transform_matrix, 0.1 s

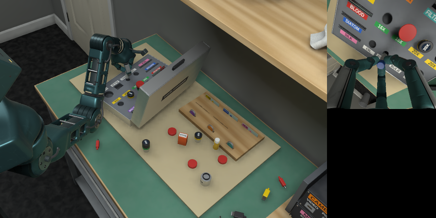R 557 362 967, 20 13 -97, -93 -29 -23, 12, tips 0 -14 152, 13 7 152, -12 7 152. Base. Camera 92 -593 1900, 38 55 -75, 83 -55 1
matrix: 0.317 -0.926 0.205 0.557 -0.947 -0.295 0.130 0.362 -0.060 -0.235 -0.970 0.967; gripper: 0.012; thumb: 0.000 -0.014 0.152; index: 0.013 0.007 0.152; middle: -0.012 0.007 0.152
base: 0.000 0.000 0.000

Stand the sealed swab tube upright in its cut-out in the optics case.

matrix: 0.316 -0.926 0.205 0.557 -0.947 -0.294 0.131 0.361 -0.061 -0.236 -0.970 0.966; gripper: 0.000; thumb: 0.000 -0.007 0.148; index: 0.001 0.001 0.146; middle: -0.001 0.000 0.146
